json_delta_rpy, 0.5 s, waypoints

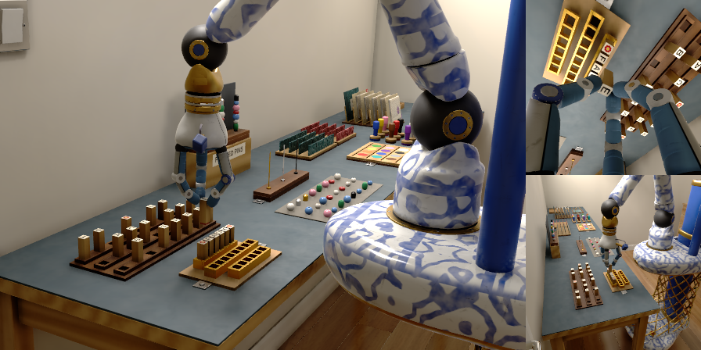R 428 152 123, 2 1 -100, 100 1 2, 10, tips 0 -23 147, 7 4 145, -7 4 146. Base. Camera -155 1070 482, 43 -86 -28, -89 -46 4

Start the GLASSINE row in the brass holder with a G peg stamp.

{"arm": {"position": {"x": -47.0, "y": -77.7, "z": -32.2}, "rotation": {"roll": -0.6, "pitch": -0.4, "yaw": 0.0}, "grip": 0.00, "thumb": {"thumb_x": 0.0, "thumb_y": 2.3, "thumb_z": -0.8}, "index": {"index_x": -1.3, "index_y": -0.6, "index_z": -0.7}, "middle": {"middle_x": 1.3, "middle_y": -0.7, "middle_z": -0.7}}, "base": {"forward": -0.1, "left": 0.0, "turn_left": 0.0}}
